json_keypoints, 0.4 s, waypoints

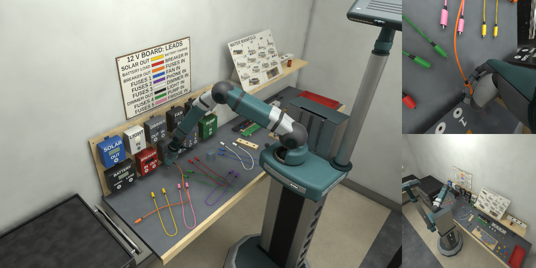R 308 -554 894, -41 -52 -75, 83 13 -54, 2, tips 20 34 107, 20 58 107, 6 45 62. Base. Camera 975 512 1951, -52 -63 -57, -77 64 0
{"arm": {"points": [357.1, -491.3, 984.2, 298.9, -555.3, 900.4, 317.5, -552.3, 888.2], "thumb": [19.9, 34.3, 106.8], "index": [19.6, 58.1, 107.0], "middle": [6.4, 45.4, 62.4]}, "base": [0.0, 0.0, 0.000]}

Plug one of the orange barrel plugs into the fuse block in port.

{"arm": {"points": [357.5, -493.0, 984.1, 300.9, -557.3, 899.5, 317.5, -554.7, 888.7], "thumb": [18.9, 40.2, 104.0], "index": [20.3, 51.0, 102.9], "middle": [6.4, 45.5, 62.4]}, "base": [0.2, 0.0, 0.000]}
